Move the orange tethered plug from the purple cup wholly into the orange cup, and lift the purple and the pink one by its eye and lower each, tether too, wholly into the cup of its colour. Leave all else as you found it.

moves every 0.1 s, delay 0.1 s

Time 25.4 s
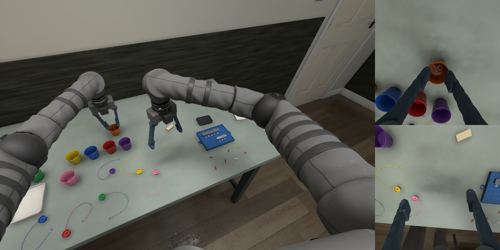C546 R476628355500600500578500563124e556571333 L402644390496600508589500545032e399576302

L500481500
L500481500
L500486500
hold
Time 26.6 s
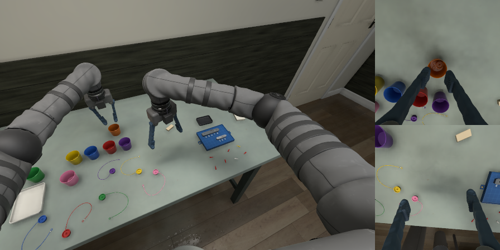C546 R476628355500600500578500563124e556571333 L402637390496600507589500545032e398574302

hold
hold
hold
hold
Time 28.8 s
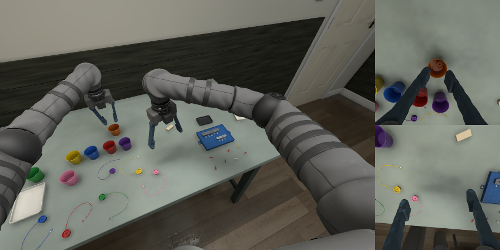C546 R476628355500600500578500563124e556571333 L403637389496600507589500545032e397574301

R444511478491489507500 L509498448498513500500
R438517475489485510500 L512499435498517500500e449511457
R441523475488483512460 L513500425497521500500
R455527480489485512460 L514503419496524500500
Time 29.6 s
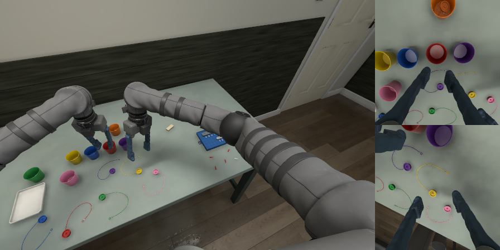C546 R447639343486596478556527578052e534583327 L410638348497600505600502504032e368581274

L510529447495537499500
L507529465496529499500
L504526480497519499500
L502517491498509499500
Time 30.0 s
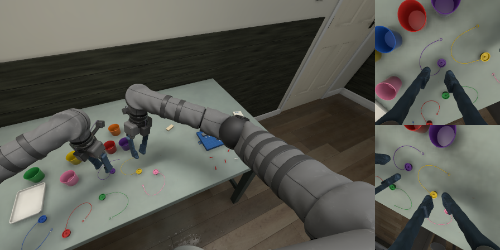C546 R447640343484596477555528579020e534585326 L414648328499600501592501461032e363586261

hold
L500503500
hold
hold
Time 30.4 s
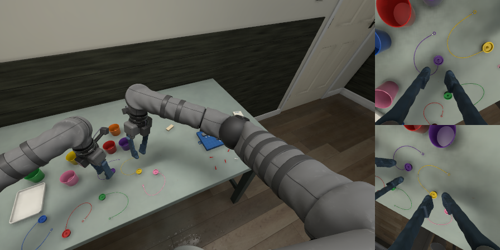C546 R447640343484596477555528579020e534585326 L414651327500600500590500456032e363587261

hold
L500508499500500500483e502508497
L499516499
L499522499
L499521501
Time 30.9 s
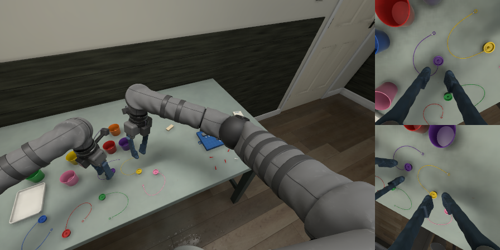C546 R447640343484596477555528579020e534585326 L414653327500600500590500456023e363589260

L500517501
L500512500
hold
L500504500500500500492
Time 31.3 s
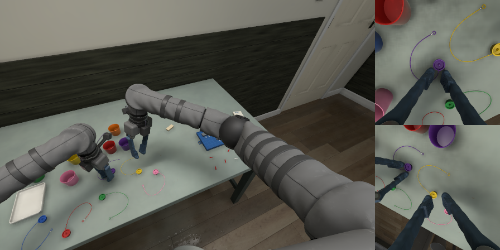C546 R447640343484596477555528579020e534585326 L414659327500600500590500456015e365592259

L500504500500500500492
L500504500500500500492
hold
L500504499500500500492
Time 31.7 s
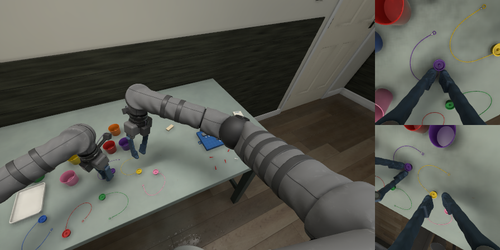C546 R447640343484596477555528579020e534585326 L413659327500600500590500456004e365592259

hold
hold
hold
hold
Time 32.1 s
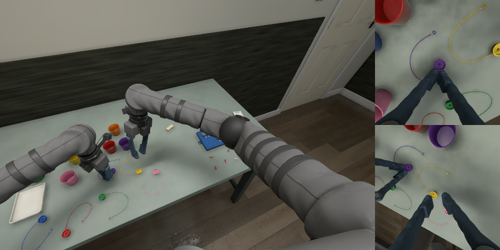C546 R447640343484596477555528579020e534585326 L413659327500600500590500456000e365592259

hold
L501501500
L502496500501502500500
L503490499502506499500
L505486499506516497500
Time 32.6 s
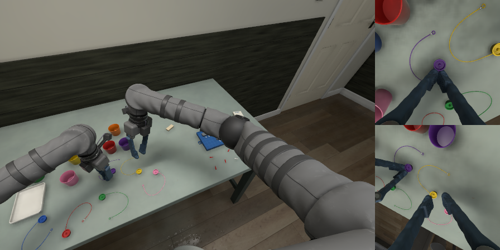C546 R447640343484596477555528579020e534585326 L414659327500600500590500455000e365592259

L506485500510526496500
L509487499514535495500
L511488499516540496500
L515489498519542498500
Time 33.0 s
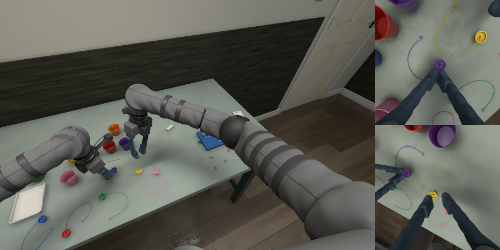C546 R447640343484596477555528579020e534585326 L417654326507599513569504427000e361591252

R499500502500500500510 L517490498520543499500
R493499510 L519491497522543501500
R484498519 L521491496523542503500
R470498525 L523493496523540505500
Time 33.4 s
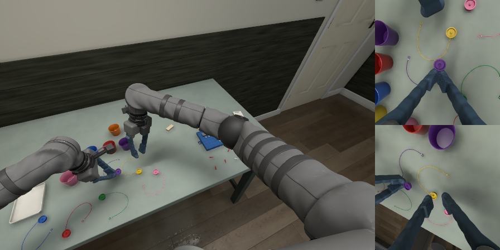C546 R445640346484596477555528579025e531584325 L422651326517594530527525407000e358591242

R459500524 L524494495523538506500
R456507502 L526495495524537507500
R459514474 L527495493524536508500e498503476
R471519451 L527496493523532509500e499504479
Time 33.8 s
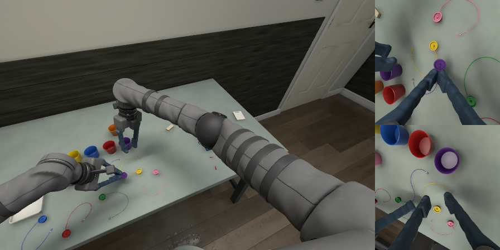C546 R432641348484596476555528578030e513578320 L431649324526586545484549415000e356591234

R482521441 L524497494521527509500
R493519445 L520498495517520507500
R499515456 L515499496513515505500
R501509473 L510499497508509503500
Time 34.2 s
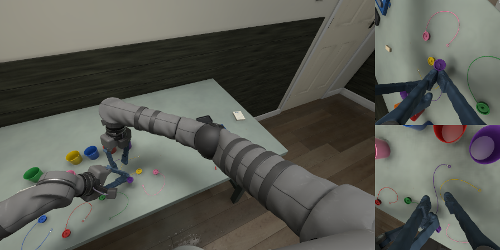C546 R427647332484596478555527579030e516586318 L437648322531578554460562432000e356592230

R501505486
R501502495
hold
hold
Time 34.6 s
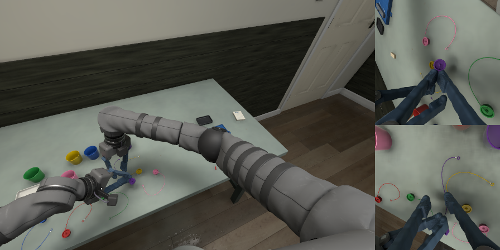C546 R428649327484596478555527579030e518589318 L439648322533576556455565438000e356592229

hold
hold
hold
hold
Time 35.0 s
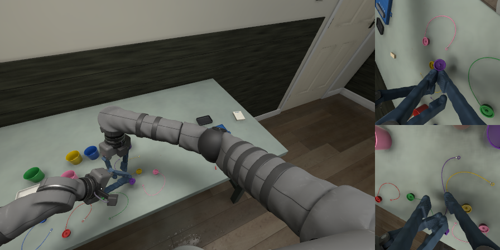C546 R428649327484596477555528579030e518589318 L439648322533576556455565438000e356592229

hold
hold
hold
hold
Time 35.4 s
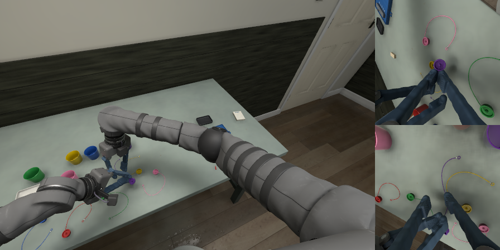C546 R428649327484596477555528579030e518589318 L439648322533576556455565438000e356592229

hold
hold
hold
hold
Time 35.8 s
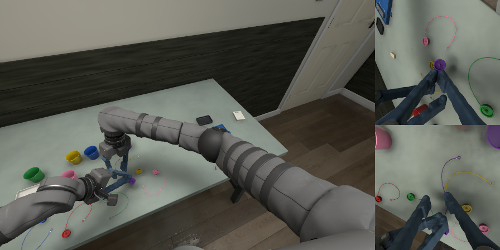C546 R428649327484596477555528579030e518589318 L439648322533576556455565438000e356592229

hold
R504502502500496498488 L501498499
R507504504501492496500 L502497499
R510509505502487493500 L503495498
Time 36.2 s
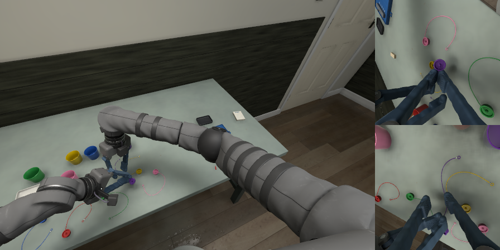C546 R429649327486596477553527581030e517589317 L439648322533576556455564438000e356592229

R510514503502486492500 L503494498
R509518501501489494500
R507519499501494496500
R505517499
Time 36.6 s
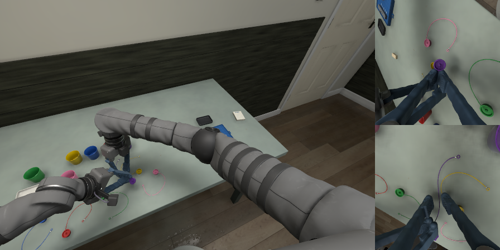C546 R432654328496597477544522587018e513588315 L440646321533576556455565438000e356592229

R503512499
R501507499
R501503500
hold
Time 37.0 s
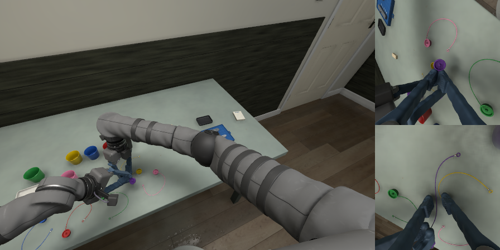C546 R433658328497597478543521588018e513589315 L440646321533576556455565438000e356592229

hold
hold
R500500500500499500482
hold
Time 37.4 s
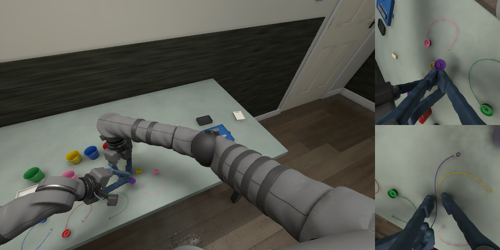C546 R433658328497597478543521588018e513589315 L440646321533576556455565438000e356592229

hold
hold
hold
hold
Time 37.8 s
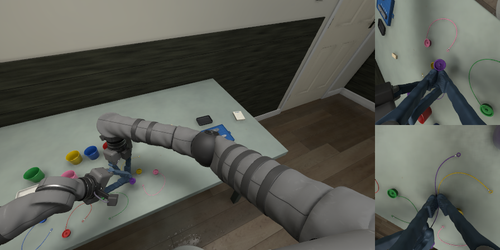C546 R433658328497597478543521588000e513589315 L440646321533576556455565438000e356592229

hold
hold
hold
L500507499
L500513497
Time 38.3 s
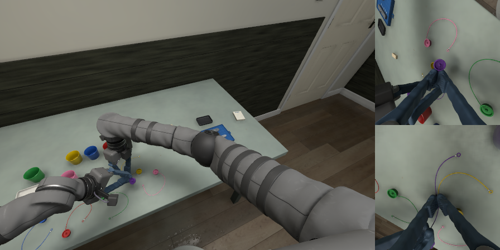C546 R433658328497597478543521588000e513589315 L440646321533576556455565438000e356592229

L500519495
L500519495500500500510
L500514496500500500506
hold
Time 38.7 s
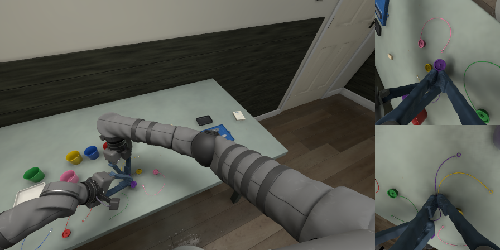C546 R433658328497597478543521588000e513589315 L440652320533576555455564438001e357594227

L500503499
R500498500 L499501499500500500516
R500489499502499502500 L494498492
R499479499504497503500 L486494485499500500500
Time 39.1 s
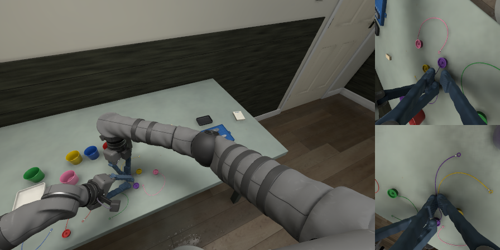C546 R433657328497597478543521588000e513589315 L440653319533576556455565438012e357594227

R499470498510494507500 L473492479494499497500
R499466497514490510500 L461491479487496493500
R499465494517488511500 L452492487480493488500
R499464492518487511500 L448494497474490485500
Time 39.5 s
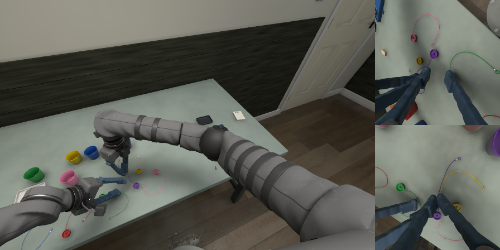C546 R432647327489599491532512594000e522588320 L429651312536580548461559430032e351578222

R498463490519487510500 L448497510469488483500
R498462488520486510500 L452499519465487482500
R499464487519487509500 L467500523462487483500
R499468487517489507500 L483502522462487484500
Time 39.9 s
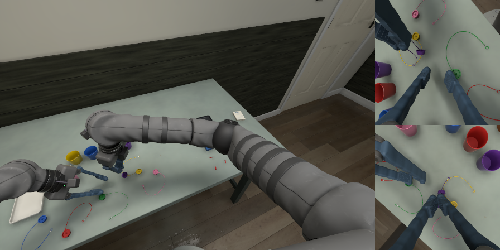C546 R432634323477597511517493598000e529586324 L412651317547586523483534408032e350575228

R499477491512493505500 L501503516466489488500
R499487495 L512504510473491492500
L513503504483495496500
L509501502491497498500
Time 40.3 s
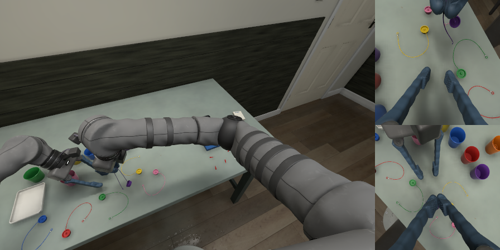C546 R432628321472594520512483598000e530584325 L414652321556583500496503400032e354583242

hold
L501500500
hold
hold
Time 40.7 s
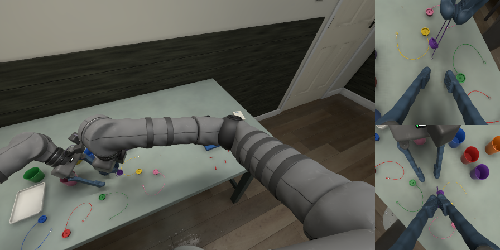C546 R431628321472594520512483598000e530584325 L415652321556583498497500400032e355583244

hold
hold
hold
hold
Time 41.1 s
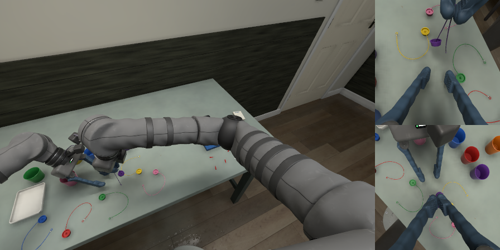C546 R431628321472594520512483598000e530584325 L415652321556583498497500400032e355583243

hold
hold
hold
hold
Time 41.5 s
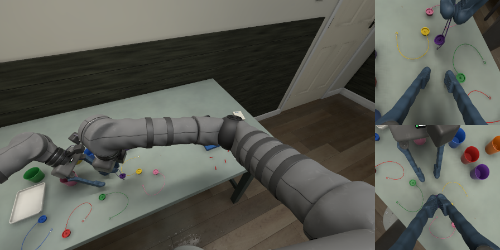C546 R431628321472594520512483598000e530584325 L415652321556583498497500400032e355583243

hold
hold
hold
hold
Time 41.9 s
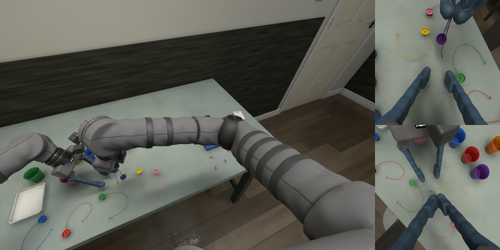C546 R431628321472594520512483598000e530584325 L415652321556583498497500400032e355583243

hold
hold
hold
hold
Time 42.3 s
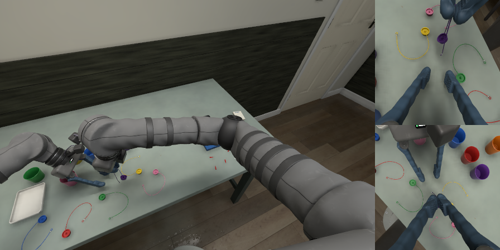C546 R431628321472594520512483598000e530584325 L415652321556583498497500400032e355583243

hold
hold
hold
hold
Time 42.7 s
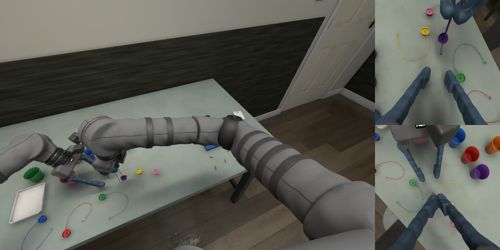C546 R431628321472594520512483598000e530584325 L415652321556583498497500400032e355583243

hold
hold
hold
hold
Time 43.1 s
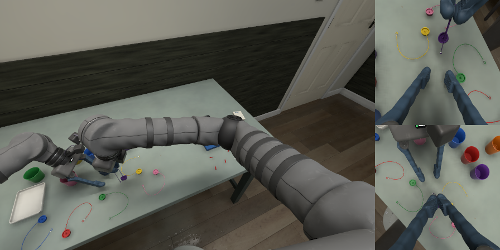C546 R431628321472594520512483598000e530584325 L415652321556583498497500400032e355583243

hold
hold
hold
hold
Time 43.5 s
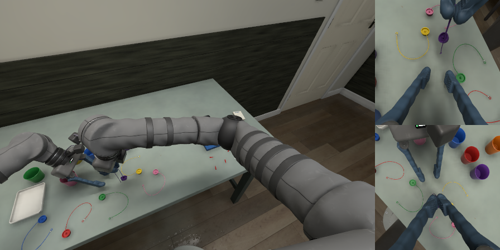C546 R431628321472594520512483598000e530584325 L415652321556583498497500400032e355583243

hold
hold
hold
hold
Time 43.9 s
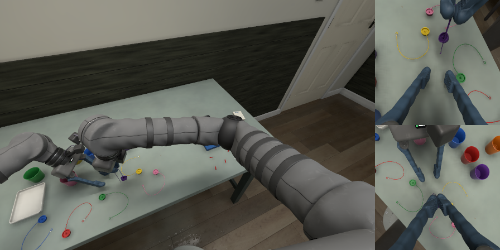C546 R431628321472594520512483598000e530584325 L415652321556583498497500400032e355583243

hold
hold
hold
hold
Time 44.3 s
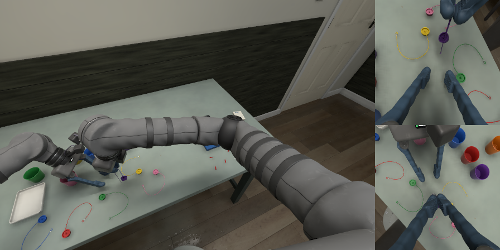C546 R431628321472594520512483598000e530584325 L415652321556583498497500400032e355583243

hold
R500500500501495499500 L510502498500500500497
R500500500503490498500 L520505496
R500499500504485497500 L528509494
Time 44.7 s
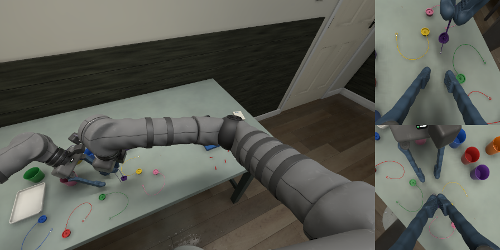C546 R431628321472594520509482598000e530584325 L416652321556583498497500400032e355583243

R500499500505483496500 L527511494
R500499500506482496500e499501499 L518509496
R500500500506482496500
R500500500506482496500 L503502499
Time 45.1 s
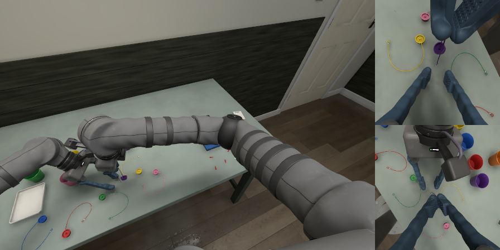C546 R432628321472594520487476596000e530584325 L424655319556583498497500400029e356586244

R500499500505482496500
R500499500505482496500
R500499500505482496500
R500499500506482496500
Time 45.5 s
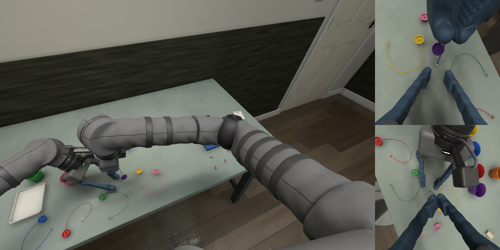C546 R431628321472594520469472591000e530584325 L424655319556583498497500400029e356586244

R500500500506482496500
R500499500505483497500
R500500500504485497500
hold
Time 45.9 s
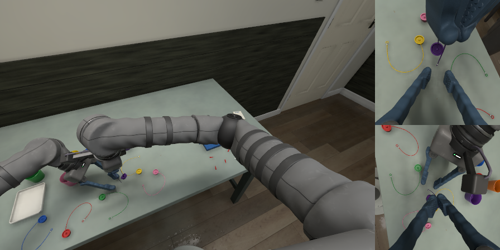C546 R431628321472594520450468581000e530583325 L424655319556583498497500400029e356586244

R500500500
hold
hold
hold
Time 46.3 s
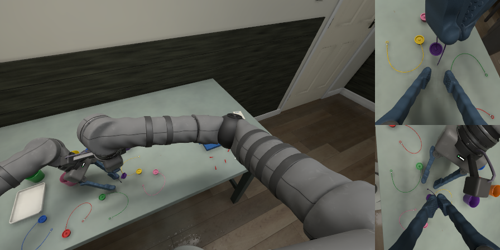C546 R432628321472594520445468577000e530583325 L424655319556583498497500400029e356586244

hold
hold
hold
R500500500500499500500
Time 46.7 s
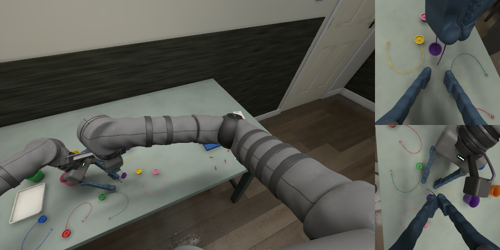C546 R432628321472594520445468577000e530583325 L424655319556583498497500400029e356586244

hold
hold
hold
hold
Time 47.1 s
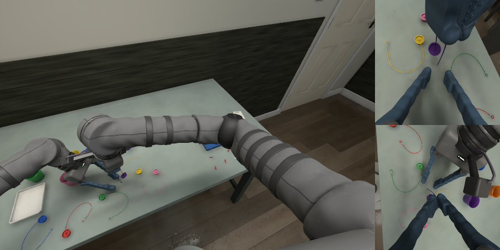C546 R431628321472594519444468577000e530583325 L424655319556583498497500400029e356586244

hold
hold
hold
hold
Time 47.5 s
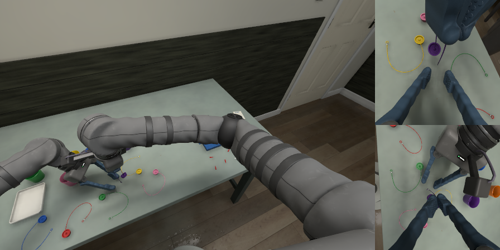C546 R431628321472594519444468577000e530583325 L424655319556583498497500400029e356586244

hold
hold
hold
hold
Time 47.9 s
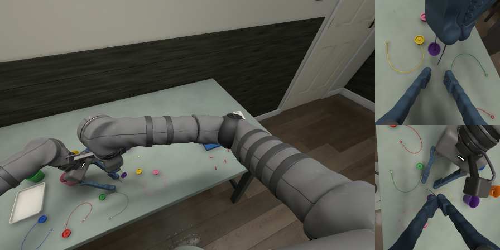C546 R432628321472594519444468577000e530583325 L424655319556583498497500400029e356586244

L506502501500500500485
L513504502
L519505503
L520504502
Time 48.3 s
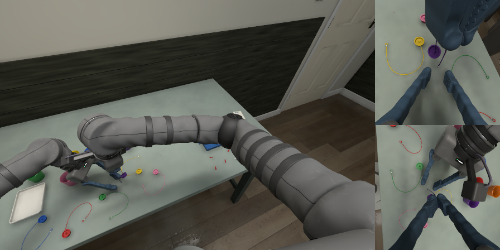C546 R432628321472594519444468577000e530583325 L426656319556583498497500400029e357587245

L517503501
L512502500501499500500
hold
hold
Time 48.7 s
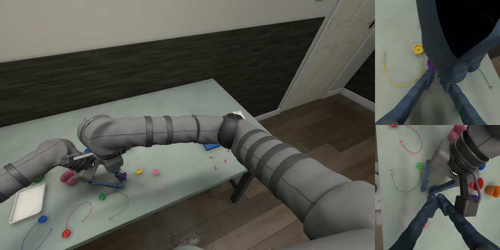C546 R431628321472594519444468577000e530583325 L432657320556583499497500400014e358589247

hold
hold
L501500500500500500486
hold
